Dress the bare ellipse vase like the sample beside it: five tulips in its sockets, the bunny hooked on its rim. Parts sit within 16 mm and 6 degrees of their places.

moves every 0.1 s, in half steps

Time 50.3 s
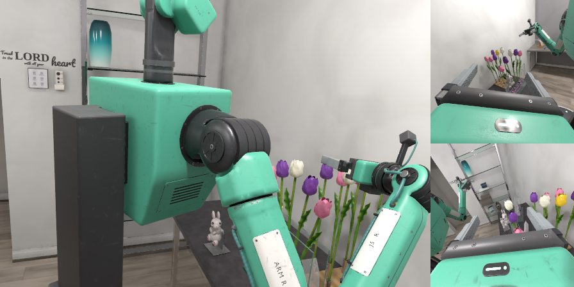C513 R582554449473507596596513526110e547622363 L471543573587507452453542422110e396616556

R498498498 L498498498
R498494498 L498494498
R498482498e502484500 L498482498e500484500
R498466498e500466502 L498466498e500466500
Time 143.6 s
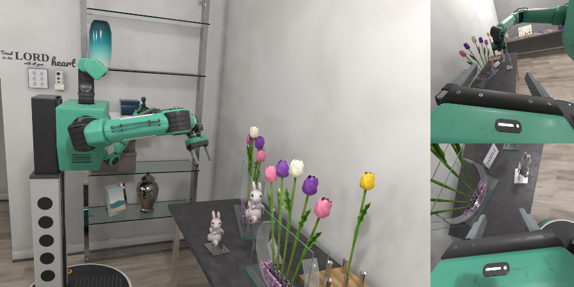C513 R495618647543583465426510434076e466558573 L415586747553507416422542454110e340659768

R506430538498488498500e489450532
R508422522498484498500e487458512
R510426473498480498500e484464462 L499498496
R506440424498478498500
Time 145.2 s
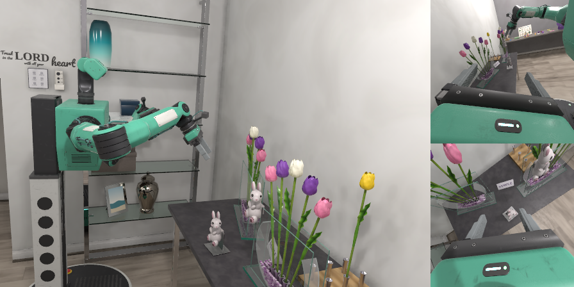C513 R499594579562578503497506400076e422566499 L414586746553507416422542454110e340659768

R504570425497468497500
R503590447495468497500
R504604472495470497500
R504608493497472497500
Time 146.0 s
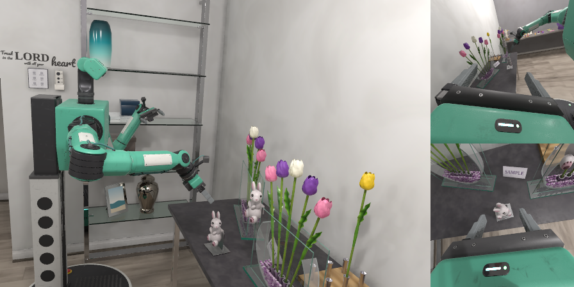C513 R502638572559577525538501407076e407580490 L415586746553508416422542454110e340659768

R504598511498482498500e524506511
R506590509498486500500e530508511
R510568510498492500500e536506514
R514548509498496500500e534504515
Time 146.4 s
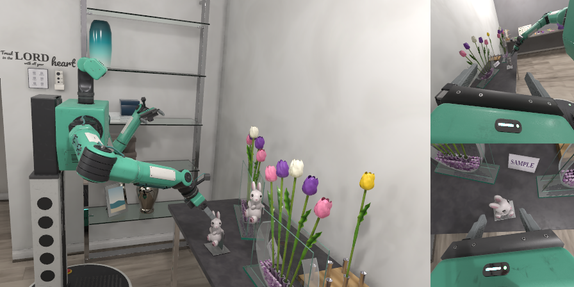C513 R505655574557577530546500411076e413582492 L415586746553508416422542454110e340659767

R509522506e523502509
Re509500504
R498496500
hold
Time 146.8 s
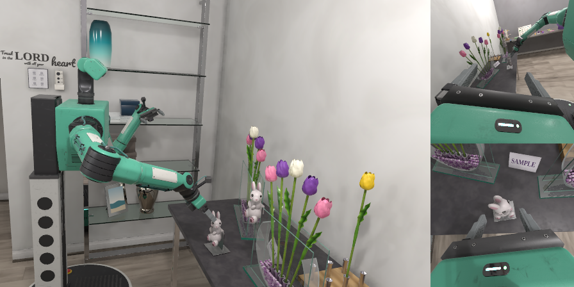C513 R506657575557577529546500411076e415582494 L415586746553507416422542454110e340659768

hold
hold
R500498502
R499498504
hold
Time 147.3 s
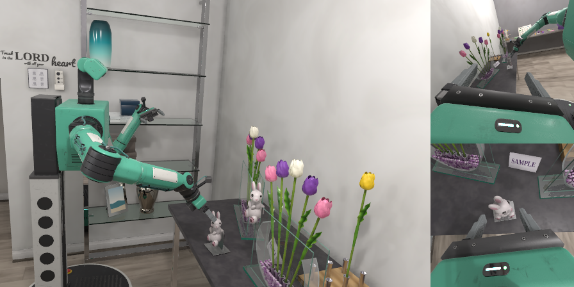C513 R506657575557577529546500411076e416582494 L415586746553507416422542454110e340659768

hold
hold
R511516506
R526536514
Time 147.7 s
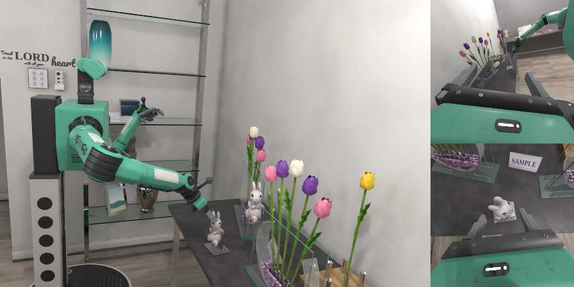C513 R508660576557577530546500411076e417582495 L414586746553507416422542454110e340659768

R533546519
R533546517
R526538514500500498500
R518526510
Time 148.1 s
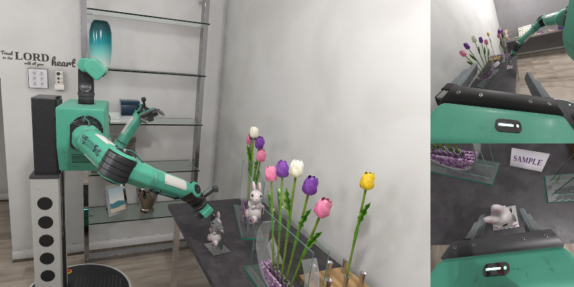C513 R514669580557576530546500411076e426585500 L415586746553508416422542454110e340659768

R509512506e521498515
Re512494509
hold
hold
hold
